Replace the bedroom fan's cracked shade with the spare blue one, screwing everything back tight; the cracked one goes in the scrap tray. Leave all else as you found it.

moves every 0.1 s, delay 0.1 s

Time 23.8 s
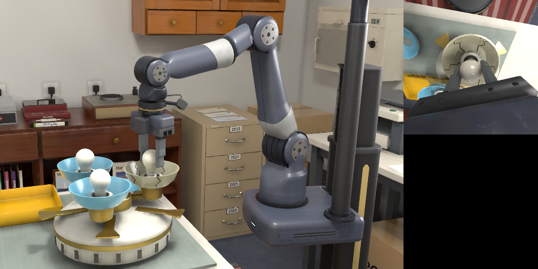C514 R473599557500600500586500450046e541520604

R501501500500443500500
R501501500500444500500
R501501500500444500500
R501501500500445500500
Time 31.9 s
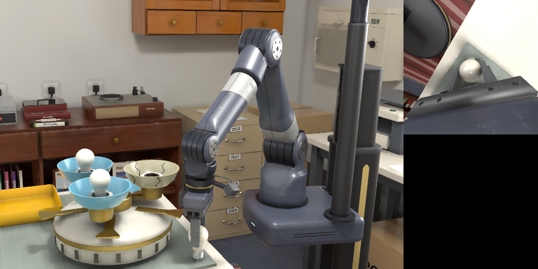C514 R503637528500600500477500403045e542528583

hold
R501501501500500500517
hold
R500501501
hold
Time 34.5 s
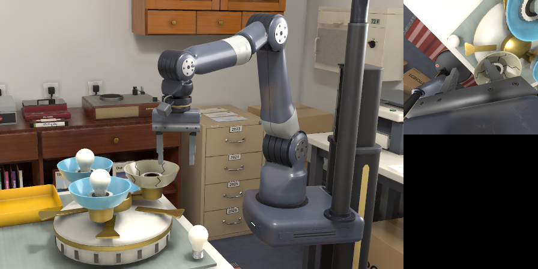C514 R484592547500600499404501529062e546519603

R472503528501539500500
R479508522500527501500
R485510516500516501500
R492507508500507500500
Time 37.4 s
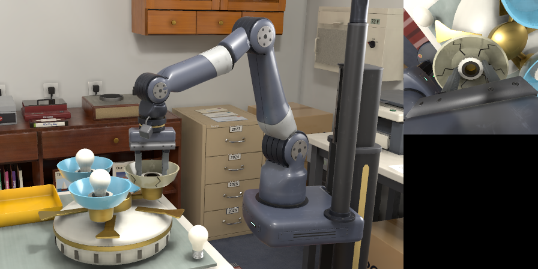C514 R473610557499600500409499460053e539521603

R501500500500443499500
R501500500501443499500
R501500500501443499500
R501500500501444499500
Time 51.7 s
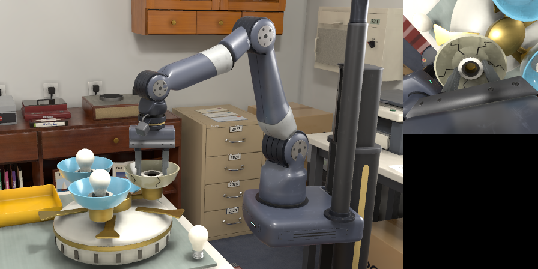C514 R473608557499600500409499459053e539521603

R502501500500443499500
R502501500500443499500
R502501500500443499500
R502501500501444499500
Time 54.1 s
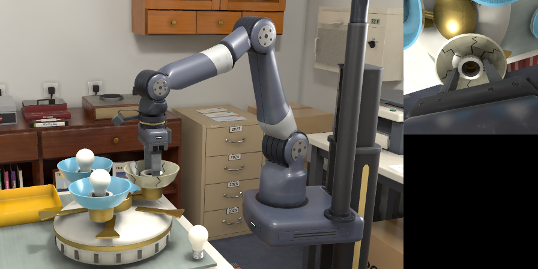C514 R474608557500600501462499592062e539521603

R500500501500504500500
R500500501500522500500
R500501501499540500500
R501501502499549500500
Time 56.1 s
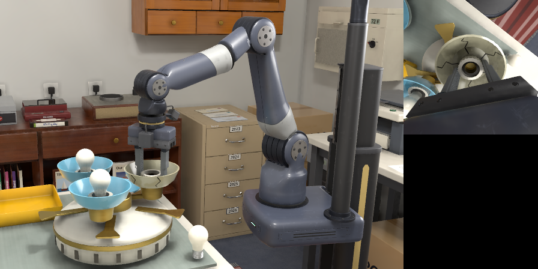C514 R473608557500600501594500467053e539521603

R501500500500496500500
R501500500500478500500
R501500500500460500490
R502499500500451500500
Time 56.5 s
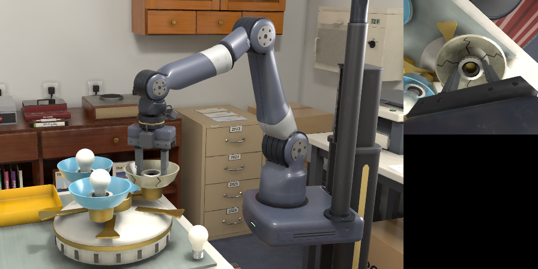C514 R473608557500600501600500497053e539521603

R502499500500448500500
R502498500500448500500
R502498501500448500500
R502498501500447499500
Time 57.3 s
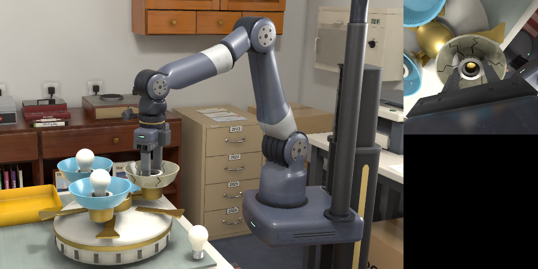C514 R473608557499600500516500599053e540521603

R501498501500452500500
R501500501500470500500
R501500501500488500500
hold
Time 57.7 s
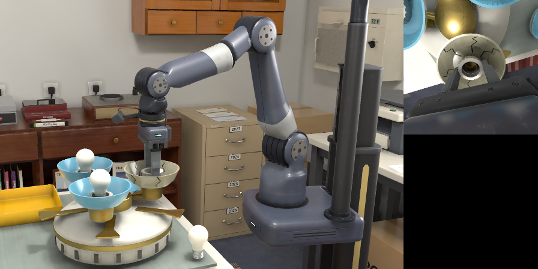C514 R474606557500600500461500592053e540521603

R501501501500500500500
R501499501500501500500
R501486502500505500500
R500471505500512500500
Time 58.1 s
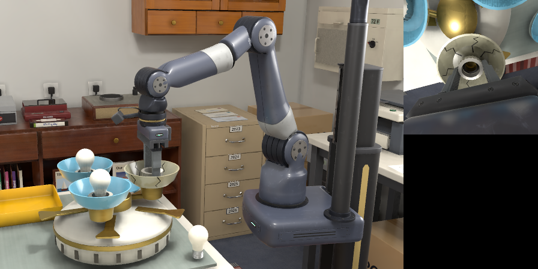C514 R474602557500600500466500594053e540521604

R497461514500524500500
R495459523500536500500
R494462529500546500500
R494467532500553500500
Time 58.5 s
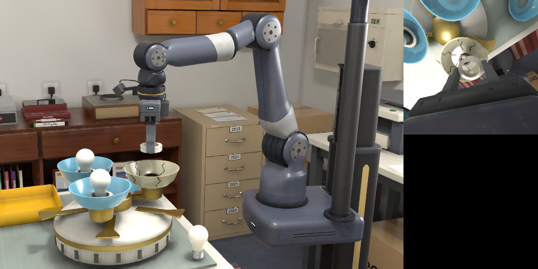C514 R472587566500600500513500599053e544518609

R493473536500556500500
R492480539500556500500
R491494541500555500500
R490508542500556500500
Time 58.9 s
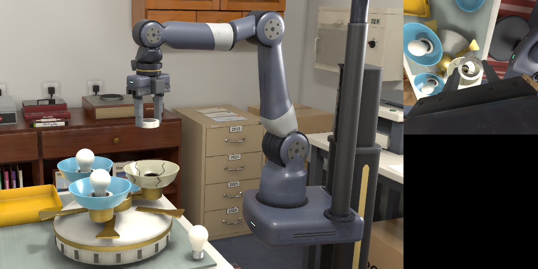C514 R468578582500600500582500557053e547517615

R491522539500556500500
R493530534501556500500
R494537526501555500500
R495541521500555500500
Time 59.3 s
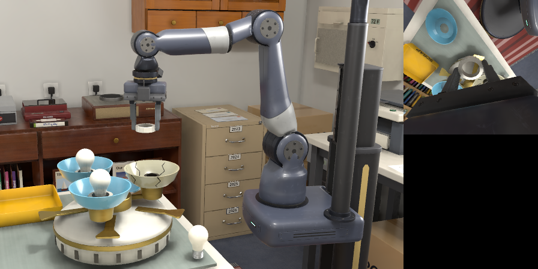C514 R465593597500600500594500467053e546517618

R497543516500555501500
R498545512500556500500
R499545508500556500500
R499546506500555500500
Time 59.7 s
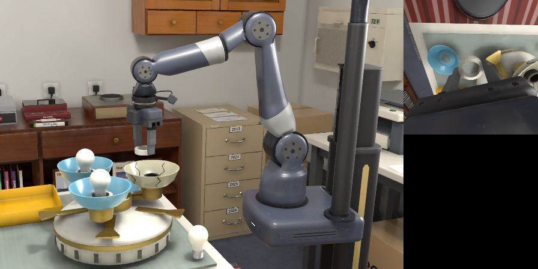C514 R464612602500600500539500408053e540518618

R499546504500555501500
R499546503500554501500
R500547502500550500500
R501547501500543500500
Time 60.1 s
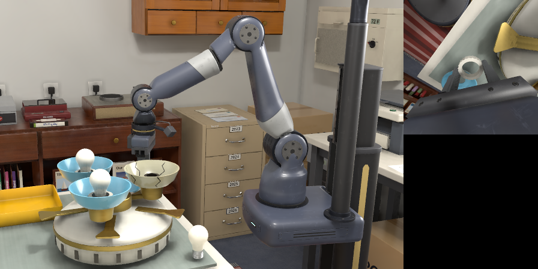C514 R464632603501600500465501406053e531522616

R501545501500530501500
R500539501500518501500
R500530501499509500500
R500521500
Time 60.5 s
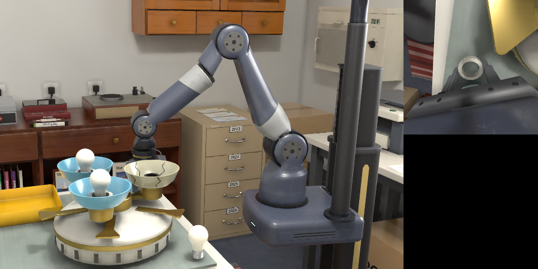C514 R463646603500600500443500418053e522527615

R501512500
hold
hold
R501503500500500500510
hold
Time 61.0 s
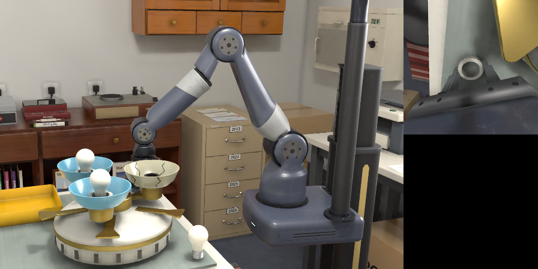C514 R463648603500600500443500418054e520528614

hold
hold
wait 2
R501486500500497501500
R501471500500492501461
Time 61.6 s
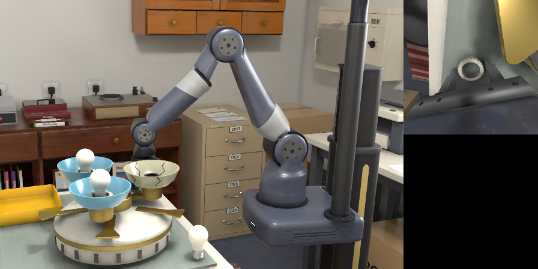C514 R464648603500600500443500418063e522528615

R502459499499478503500
R503456497498464505500
R506456494498454506500
R508458491499449507500
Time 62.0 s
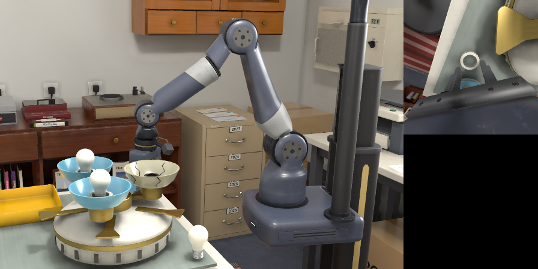C514 R464630602495600497479496402036e536520617

R510460487500447509500
R513462485501447510500
R517465481503448511500
R520468479504448512500
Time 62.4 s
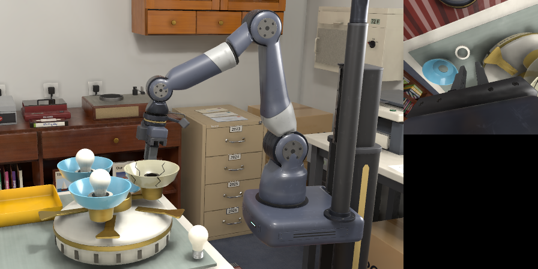C514 R469613596486598490555500417024e552515620

R522472476505448512500
R524476474506448513500
R525479472508449514500
R526481471509450515500
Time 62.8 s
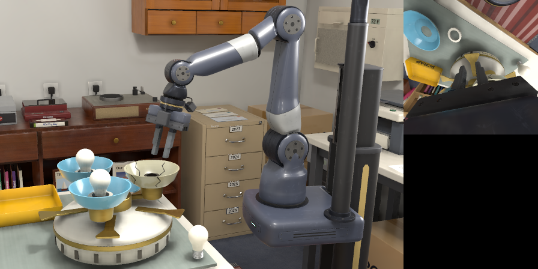C514 R480599583475596484597523489024e568513623

R525484471508454514500
R522489472508460513500
R515499476506471510500
R507508482504482506500
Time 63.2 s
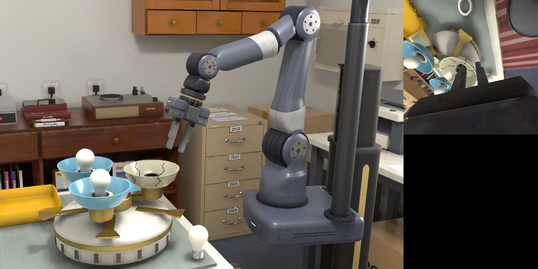C514 R489594571468592479580538547024e575514628

R502508491502492502500
R500504497
hold
hold
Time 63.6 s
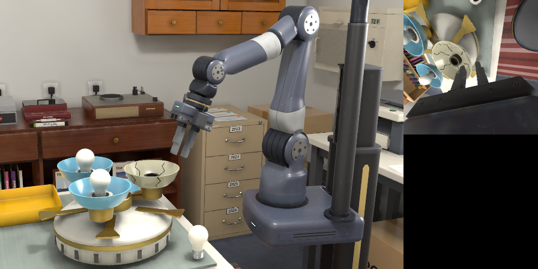C514 R490596568468592478575539553024e573514627

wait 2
R499500501
hold
R499501500
hold
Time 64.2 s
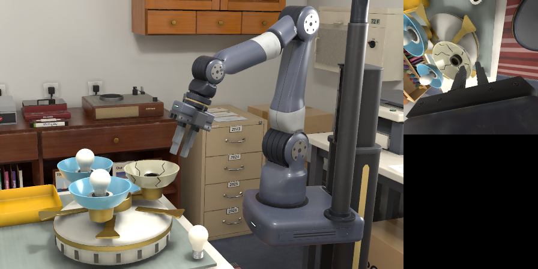C514 R489596568468592478575539553024e573514627

hold
R500501501
R497508500
R492519499
R489526497499500500500
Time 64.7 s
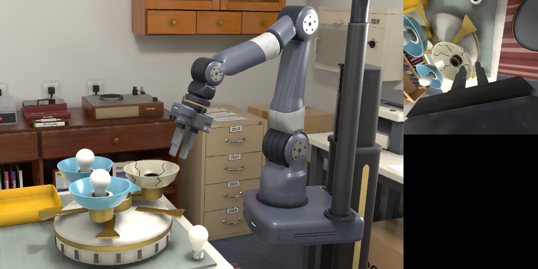C514 R487601568468592478575539553024e571513625

R491525496
R495517497
R498507499
R499502500
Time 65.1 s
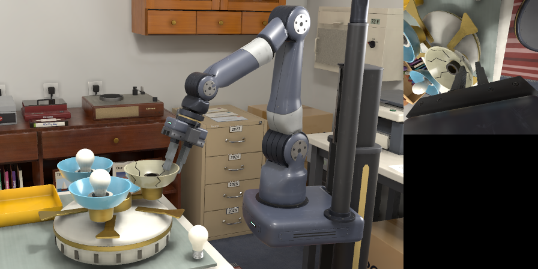C514 R485607566468592477575539553024e566514622

hold
R500501500500500500476
hold
hold
hold
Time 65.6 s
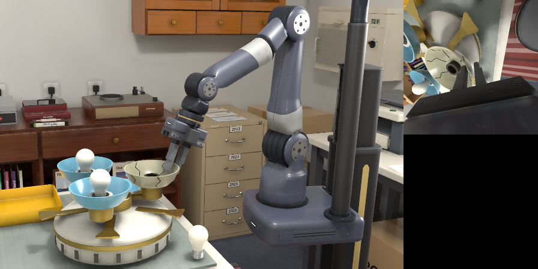C514 R485607566468592477575539553009e565514621

hold
hold
R500501501
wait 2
R499486502
R496471504500501500500
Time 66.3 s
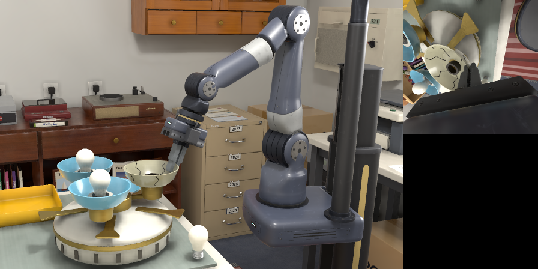C514 R485607566468592478575539553004e566514622

R482464513500503501500
R467468523500504500500
R457474529500505500500
R452481531500507500500
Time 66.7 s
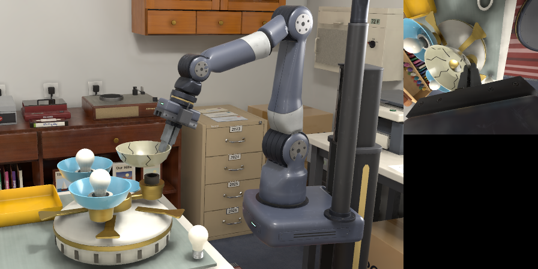C514 R472591575468592479578538549004e565514622

R450487531500508500500
R448491530500507500500
R446497527501507501500
R444504523501507501500
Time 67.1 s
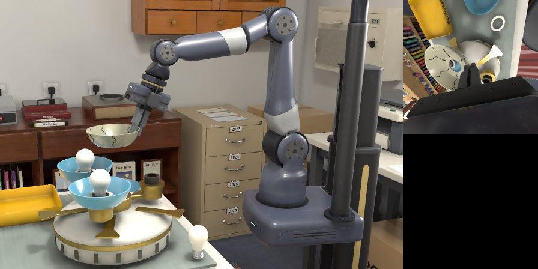C514 R450587588466593483583538540004e551516619

R443512518500507501500
R444517514500507501500
R445523509500508501500
R447528504500508501500
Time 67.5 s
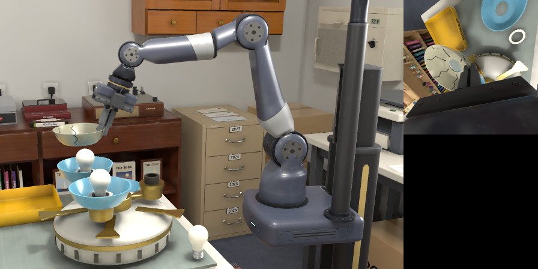C514 R429592594465593487587537533004e529523617

R449531501500507502500
R450534499499507502500
R453537499499507501500
R457540499500507501500
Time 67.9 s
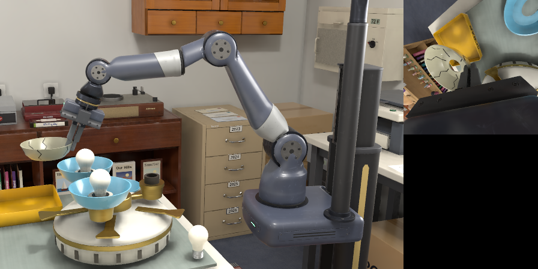C514 R407606595463593490590538523004e508538614

R464540498500506502500
R473537498500504502500
R484532498
R493526499500502501500
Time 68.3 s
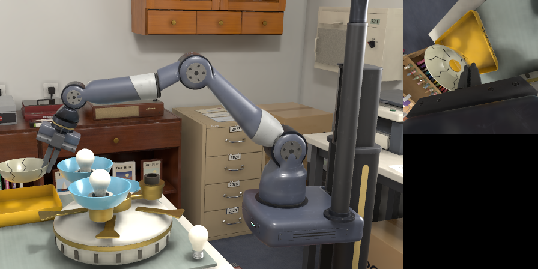C514 R392624595462592494591538516004e496551612

R498514499
hold
hold
R501500500
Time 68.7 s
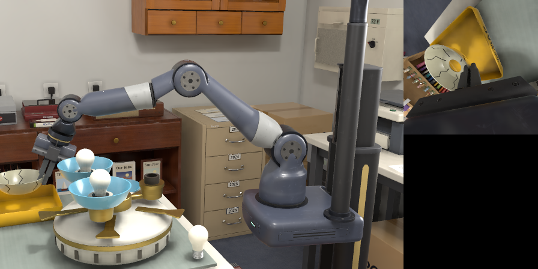C514 R391628595462592494591539515004e495553612

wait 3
R502500500
hold
R501499500
hold
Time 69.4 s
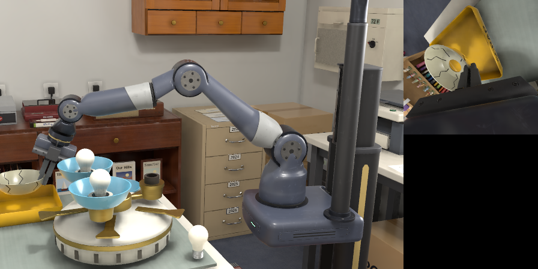C514 R391627595462592494591539515004e495553612

hold
R498512501
R496524501501500501500
R497530501
R500528501501500501500
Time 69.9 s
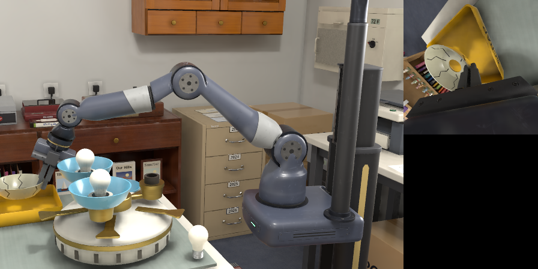C514 R390636595461592495591539515004e493557611

R501524501
R501518501
R501510501
hold
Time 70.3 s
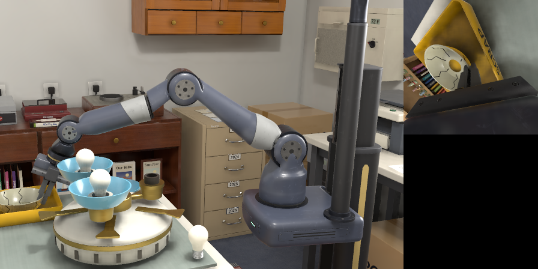C514 R390644595461592496591539515004e491559611

hold
R500500500500500500513
hold
hold
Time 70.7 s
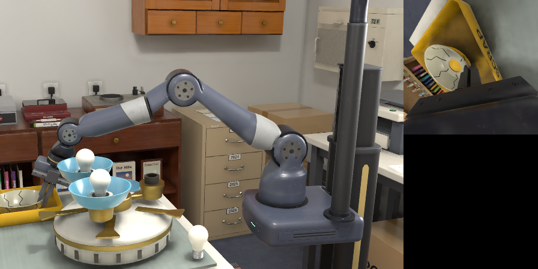C514 R390644595461592496591539516014e491560611

hold
hold
hold
R507486501
R515473503500500500507
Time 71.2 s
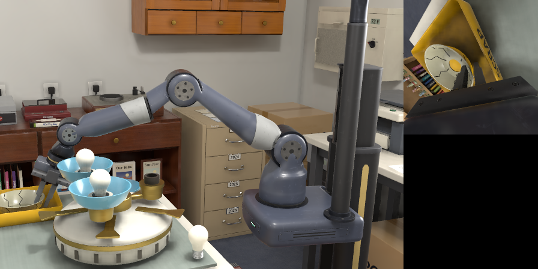C514 R391642595461592496591539515017e492558611

R526465507
R535468512500501499500
R545477517499503500500
R552491522499504500500
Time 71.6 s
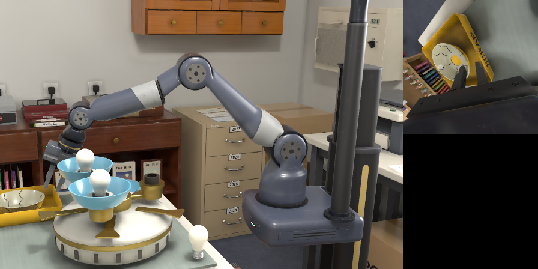C514 R402629599461592496591539514024e505541614

R555500524500504499500
R555503524500504499500
R555504525499504499500
R554504525499504499500
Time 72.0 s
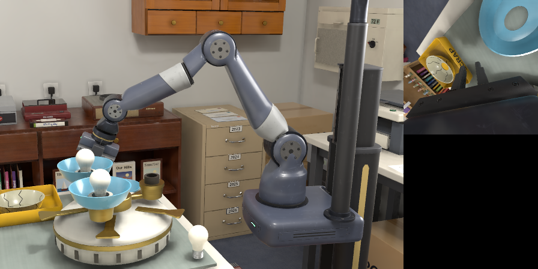C514 R426629608461592497591540508024e521527619

R554505524500504499500
R553505523500503500500
R548504521500503500500
R541505519500503499500
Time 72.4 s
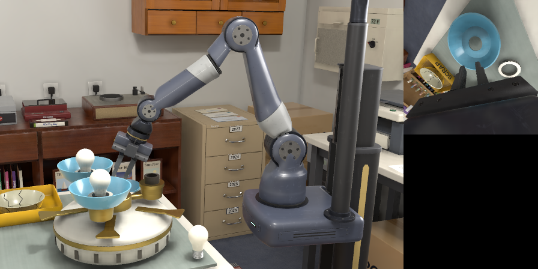C514 R449630618460592499592540503024e537520623

R530508515500502499500
R520510511
R510508505
hold
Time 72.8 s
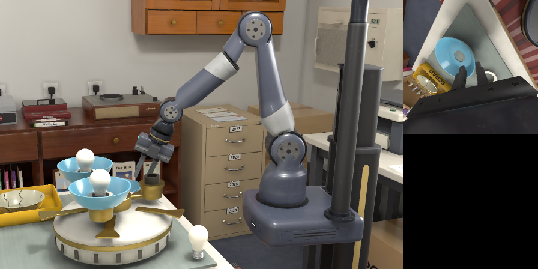C514 R460633624461592499592539501024e541518624

hold
hold
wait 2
R500501501
hold
